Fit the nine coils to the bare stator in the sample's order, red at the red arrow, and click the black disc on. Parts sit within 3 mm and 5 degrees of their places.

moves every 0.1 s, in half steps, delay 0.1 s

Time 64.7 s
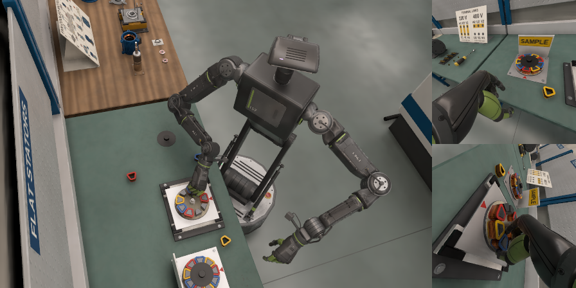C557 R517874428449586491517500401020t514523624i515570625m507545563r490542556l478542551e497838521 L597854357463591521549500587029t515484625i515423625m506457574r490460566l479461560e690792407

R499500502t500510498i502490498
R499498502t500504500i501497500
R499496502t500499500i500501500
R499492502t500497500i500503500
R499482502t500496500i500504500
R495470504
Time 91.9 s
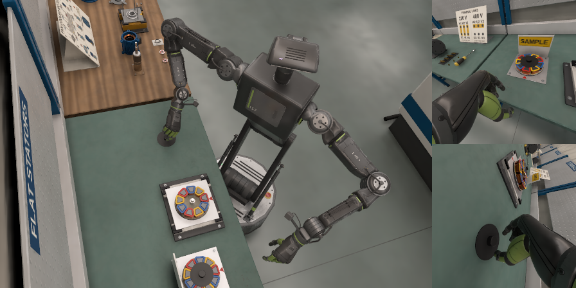C557 R484877503451586487525500403026t515518624i515575626m507544574r490541566l479539560e485775575 L597854357463591521549500587029t515484625i515423625m506457574r490460566l479461560e690792407

R501508502
R501518502
R502524501
R502526501
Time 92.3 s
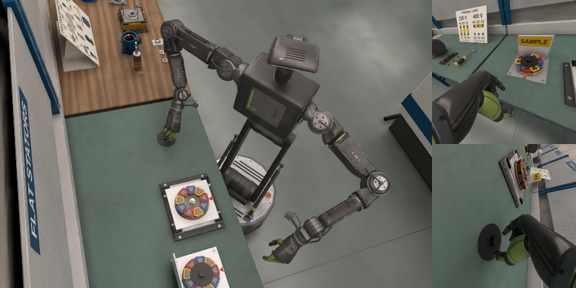C557 R484880503451586487525500403026t515518624i515575626m507544574r490541566l479539560e484776575 L597854357463591521549500587029t515484625i515423625m506457574r490460566l479461560e690792407

R501520502
R500510500t500506500i500493500
R500504500t500512500i500487500
R501504502t500512500i500487500
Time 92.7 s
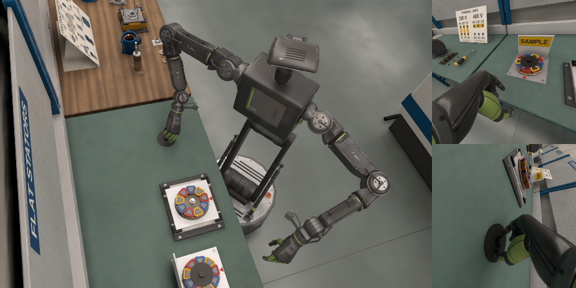C557 R484884503451586487525500403022t515521624i515572626m507544574r490541566l479539560e483780573 L597854357463591521549500587029t515484625i515423625m506457574r490460566l479461560e690792407

Rt500510500i500493500
Rt500502499i501494498
R501502502t501508497i502488496m500500499r500500499l500500498
Rt502514495i503482494m500500497r500500497
R501498502t502517495i503482494l501500497
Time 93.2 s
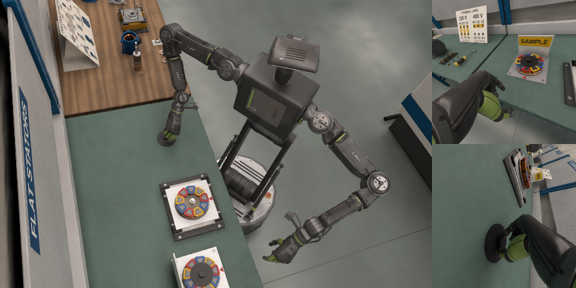C557 R484885503451586487525500403013t515526625i515565626m507544574r490541566l479539559e483780573 L597854357463591521549500587029t515484625i515423625m506457574r490460566l479461560e690792407

R501486502t502518495m500500497r500500497
R501470498m500500497r500500497l501500497
R508444483500496500500t501512497i502488497m500500497
R515426463500494500500t500507498i501492498m500500497r500500497l500500498
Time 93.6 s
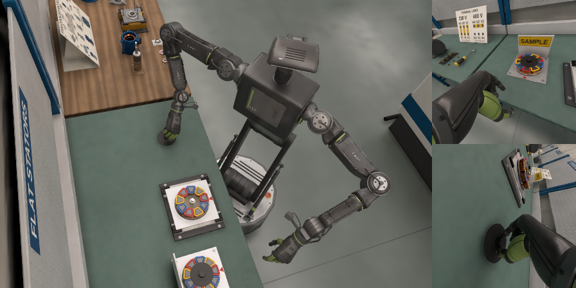C557 R484882503451586487525500403012t515527624i515564625m507544570r490541562l479539556e484778574 L597854357463591521549500587029t515484625i515423625m506457574r490460566l479461560e690792407

R525424435500490500500m500500497r500500497l500500498
R535432409500484500500m500500497
R542446397500480500500m500500497r500501498l500501498
R544460390500480500500
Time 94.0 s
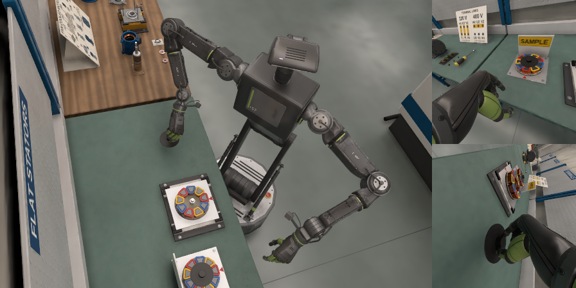C557 R489866489452586483533500406013t515526624i515564626m507544566r490540559l479539553e484775574 L597854357463591521549500587029t515484625i515423625m506457574r490460566l479461560e690792407

R546470388500480500500t501510498i502490497m500501498e470588438
R548478387500478500500t500508499i501492498r499501499l500501499
R545482386500478500500t501510498i502490497
R547490385500478500500t501509498i501492498l500501499
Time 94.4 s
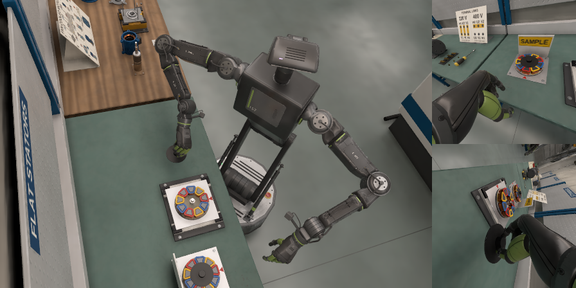C557 R499859464455586476547500412013t515526624i515564625m507545564r490541557l479540552e478792561 L597854357463591521549500587029t515484625i515423625m506457574r490460566l479461560e690792407

R547494385498478501500t501511497i501490497r500501499
R548498387498480501500t501513497i501488497
R546502390500480500500t501514497i502486496m500500499r500501499
R543508395499480498500t501516496i502484495
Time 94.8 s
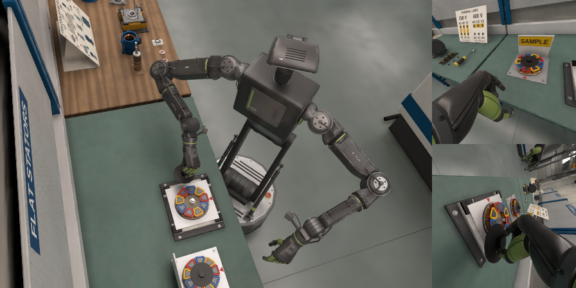C557 R510858438459586469561500421013t515527624i515564625m507545563r490542556l478541551e475807536 L597854357463591521549500587029t515484625i515423625m506457574r490460566l479461560e690792407

R537514411498484499500t501517495i503482494
R529516432498488501500
R518516460498492501500i503483494
R507516481
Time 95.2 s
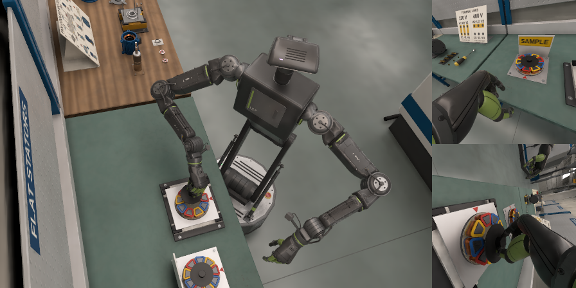C557 R518861417464586465570501429012t515527624i515564626m507545563r490543556l478541551e479813515 L597854357463591521549500587029t515484625i515423625m506457574r490460566l479461560e690792407

R503510495499498498500t501513496i503485495
Rt500508498i501491497
Rt500507499i501493498
Rm500500501
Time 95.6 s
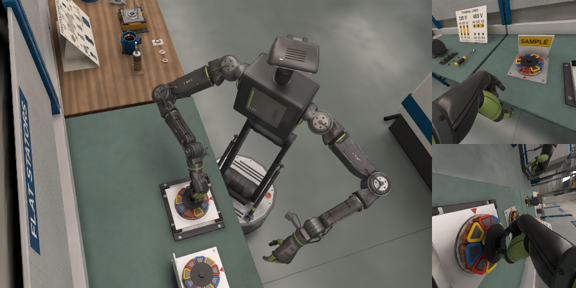C557 R519864414465586464572500430013t515526624i516563625m507545563r490543556l478541551e480814512 L597854357463591521549500587029t515484625i515423625m506457574r490460566l479461560e690792407

R499498502498500501500
R499500502495500504500t501509498
R501502502493500504500
R501506502
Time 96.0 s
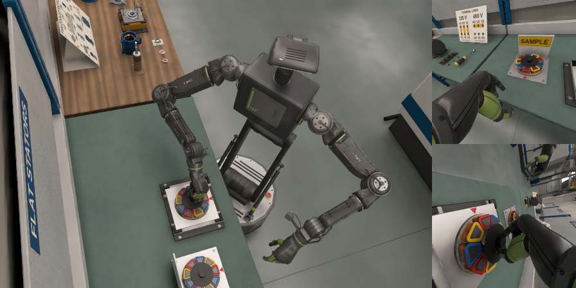C557 R519864414464585463572500430013t515526624i515564625m507545563r490543556l478541551e480815512 L597854357463591521549500587029t515484625i515423625m506457574r490460566l479461560e690792407

R501508502
R501510502e501500496
R501510502
R499510502
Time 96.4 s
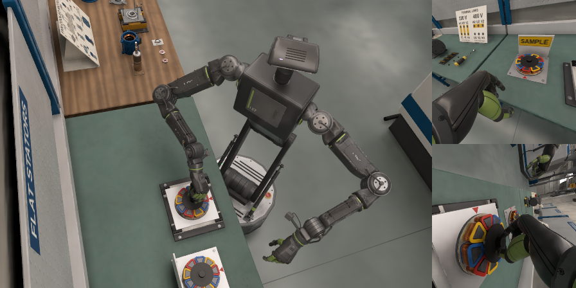C557 R519866414463584461572499431013t515526624i515564625m507545563r490543556l478541551e481816513 L597854357463591521549500587029t515484625i515423625m506457574r490460566l479461560e690792407

R501512504t502510498i501491498
R501510502t501508498i501492498
R501508502
R499498502t501509498i501492498
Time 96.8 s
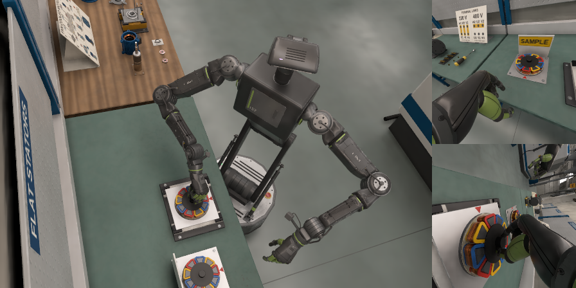C557 R519868414463584461572499430013t515526624i515564625m507545563r490543556l478541551e481817513 L597854357463591521549500587029t515484625i515423625m506457574r490460566l479461560e690792407

Rt501511498i501491498
hold
Rm500500499
hold
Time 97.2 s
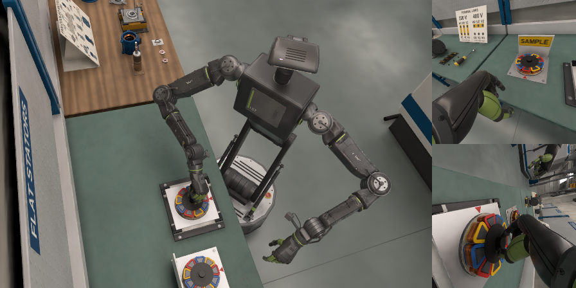C557 R519868414463584461572499430013t515526624i515564626m507545563r490543556l478541551e481817513 L597854357463591521549500587029t515484625i515423625m506457574r490460566l479461560e690792407

hold
R501504502
R501510502t501508498i501492498
R499516502t501510498i501491498
R499520502t502511497i502490497
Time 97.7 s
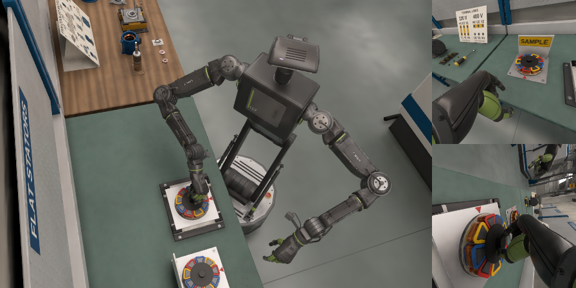C557 R520868414463584460572499430013t515526624i515563626m507545562r490543556l478541551e481817513 L597854357463591521549500587029t515484625i515423625m506457574r490460566l479461560e690792407

R499524502t502514497i502488497
R497528503t502515496i503485495
R497528503t502517496i503484495
Rt503518495i503484494
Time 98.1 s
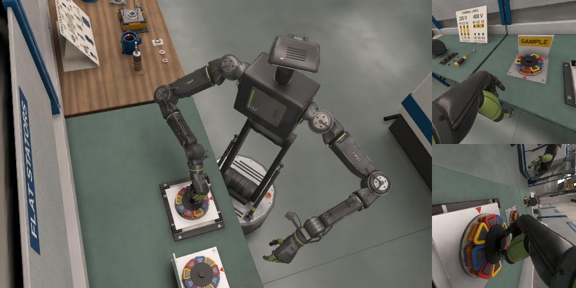C557 R520868414463584459572498430014t514525624i515562625m507545562r490543556l478541551e482818513 L597854357463591521549500587029t515484625i515423625m506457574r490460566l479461560e690792407

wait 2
R497516503
R495508504
R497500503
R497494503
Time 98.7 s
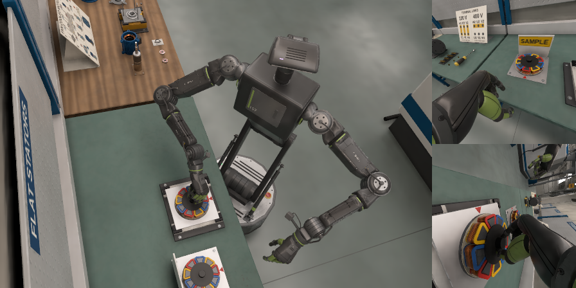C557 R520868414463584461572499430013t514525624i516562625m507545562r490543556l478541551e481817513 L597854357463591521549500587029t515484625i515423625m506457574r490460566l479461560e690792407

R497492503
R499492504
Rt500517496
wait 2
Rt500508498i501491498
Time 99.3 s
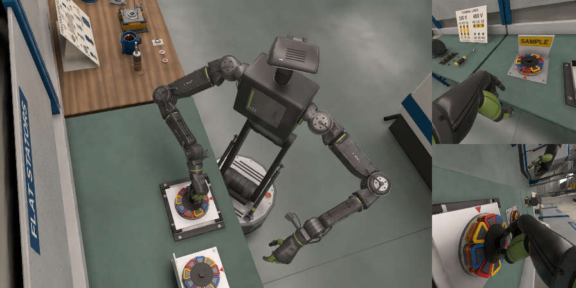C557 R519868414463585461572499431013t516526624i516563625m507545562r490543556l478541551e481817513 L597854357463591521549500587029t515484625i515423625m506457574r490460566l479461560e690792407

R501496502t500500499i500499500
Rt500498500i500502500
R499492502t500496500i500504500
R499482502t500490500i500512500m500499503r500499502l500499501
R501470502t500490500i500513500m500499506r500497503l501497503
R498448494t499495500i499509500m499500507r500498506l500498505
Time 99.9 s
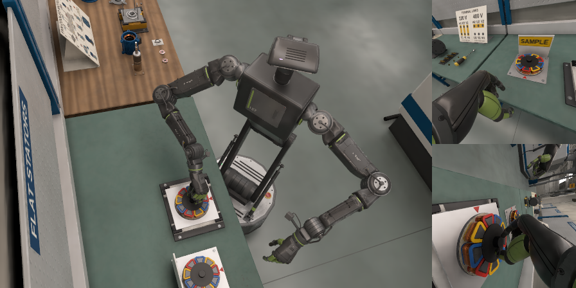C557 R519866414463584461572499431020t516521624i516568626m507545563r490543556l478541551e481816513 L597854357463591521549500587029t515484625i515423625m506457574r490460566l479461560e690792407

R499426482m499500506r500499504l500499503
R497422453m499500506r500500503l500500502
R497430422r500500502l500501503
R497448401r500500502
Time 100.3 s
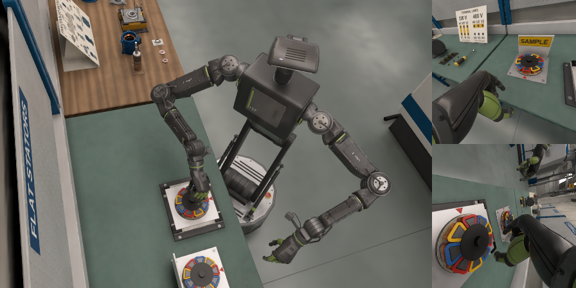C557 R519852408463584461572499431030t515516624i515577626m506544571r490540562l478539555e479810507 L597854357463591521549500587029t515484625i515423625m506457574r490460566l479461560e690792407

R497462393r500500502
R497476393m500500501r500500502l501500501
R496484397r500500502
R496490412r500500502l501500501
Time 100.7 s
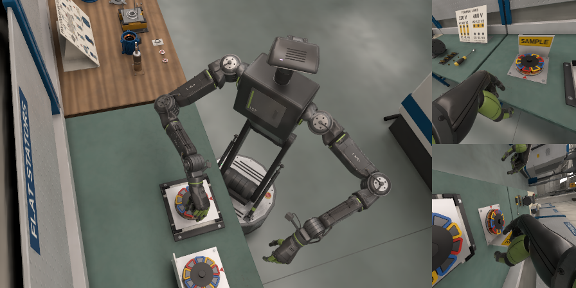C557 R519844385463585462572500430029t515516624i515577626m506544573r490540564l478540558e486804487 L597854357463591521549500587029t515484625i515423625m506457574r490460566l479461560e690792407

R497494428l500499501
R497498453
R497498474
R497498490
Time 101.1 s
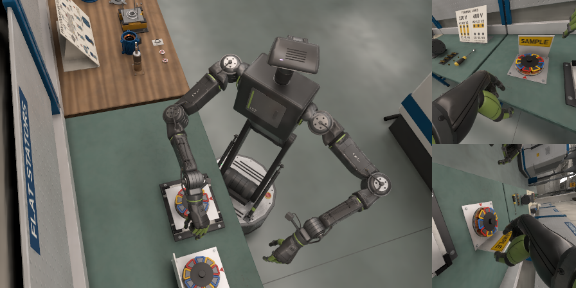C557 R518842368463585462572499431029t515516624i515577626m506544574r490540566l478539559e495801474 L597854357463591521549500587029t515484625i515423625m506457574r490460566l479461560e690792407

R500498500
hold
hold
hold
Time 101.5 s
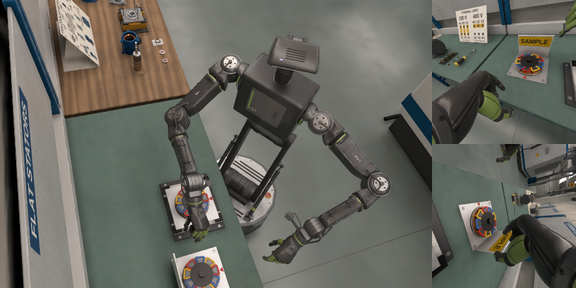C557 R518842366463584461572499431029t515516624i515577626m506544574r490540566l478539559e496801473 L597854357463591521549500587029t515484625i515423625m506457574r490460566l479461560e690792407

hold
hold
hold
hold
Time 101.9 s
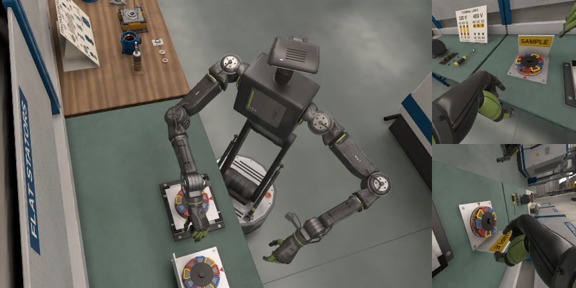C557 R518843366463584461572499430029t515516624i515577626m506544574r490540566l478539559e496801473 L597854357463591521549500587029t515484625i515423625m506457574r490460566l479461560e690792407

hold
hold
hold
hold
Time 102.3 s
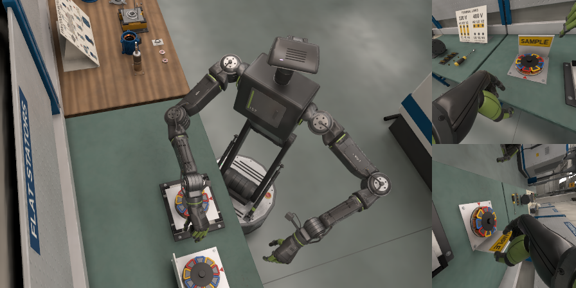C557 R518843366463584461572499430029t515516624i515577626m506544574r490540566l478539559e496801473 L597854357463591521549500587029t515484625i515423625m506457574r490460566l479461560e690792407

done
